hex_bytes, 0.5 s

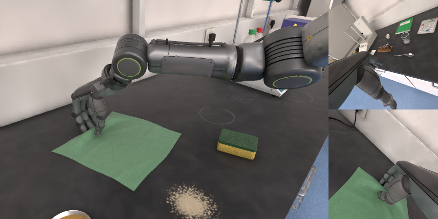R -172 373 544, -1 100 0, -88 -1 47, 19, tips 18 37 148, 25 79 150, 5 70 149, -15 70 145, -33 72 130. L -267 219 -398, 0 100 0, 100 0 6, 114, tips 18 13 147, 25 -124 148, 5 -124 149, -15 -125 145, -33 -123 122. Camera 391, 3 49 87, 100 -6 0

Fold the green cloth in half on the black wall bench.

8067B5801800800800FB380184880B8027B280380079E80280079D8027F979B801800801800800800800000800800800800800800800800800800800800800800800
